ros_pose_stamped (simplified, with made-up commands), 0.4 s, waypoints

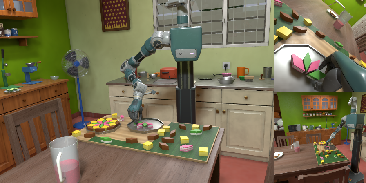R 344 -268 794, 1 6 -100, 98 -19 0, 21, tips 15 22 124, 15 72 125, 7 43 72, -10 41 64, -21 40 58. Base. Camera 1658 109 1302, -94 -27 -22, -26 96 -6
pose: {position: {x: 0.3444, y: -0.2682, z: 0.7938}, orientation: {x: -0.770, y: -0.638, z: -0.022, w: 0.018}}
gripper: {position: 0.0209}
thumb: {thumb_x: 0.0147, thumb_y: 0.0216, thumb_z: 0.1244}
index: {index_x: 0.0152, index_y: 0.0717, index_z: 0.1254}
middle: {middle_x: 0.0066, middle_y: 0.0432, middle_z: 0.0723}
ring: {ring_x: -0.0100, ring_y: 0.0406, ring_z: 0.0638}
little: {little_x: -0.0212, little_y: 0.0395, little_z: 0.0578}
base: {forward: 0.0000, left: 0.0000, turn_left: 0.000}

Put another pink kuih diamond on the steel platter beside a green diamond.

pose: {position: {x: 0.3325, y: -0.2818, z: 0.8188}, orientation: {x: -0.818, y: -0.574, z: -0.019, w: 0.015}}
gripper: {position: 0.0272}
thumb: {thumb_x: 0.0147, thumb_y: 0.0177, thumb_z: 0.1244}
index: {index_x: 0.0152, index_y: 0.0757, index_z: 0.1253}
middle: {middle_x: 0.0066, middle_y: 0.0433, middle_z: 0.0738}
ring: {ring_x: -0.0100, ring_y: 0.0406, ring_z: 0.0657}
little: {little_x: -0.0211, little_y: 0.0395, little_z: 0.0595}
base: {forward: -0.0004, left: 0.0005, turn_left: 0.000}
